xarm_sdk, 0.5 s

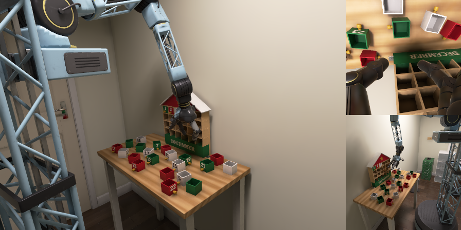R 632 -125 167, 27 8 -96, 28 95 15, 60, tips 0 -42 176, 30 122 160, 0 40 178, -30 123 159. Camera -295 -697 562, 78 57 -25, 57 -82 -7
arm.set_servo_cartesian([631.8, -125.0, 166.9, 170.9, 13.6, 161.3])
arm.set_gripper_position(332)
arm.move_thumb(0.0, -42.5, 175.8)
arm.move_index(30.3, 121.9, 159.5)
arm.move_middle(0.0, 40.3, 177.8)
arm.move_ring(-30.3, 122.7, 158.8)

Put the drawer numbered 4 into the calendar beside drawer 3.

arm.set_servo_cartesian([597.1, -232.1, 113.2, 171.9, 1.4, 157.4])
arm.set_gripper_position(336)
arm.move_thumb(0.0, -43.0, 175.9)
arm.move_index(30.3, 125.6, 155.9)
arm.move_middle(0.0, 40.6, 177.8)
arm.move_ring(-30.3, 125.3, 156.4)
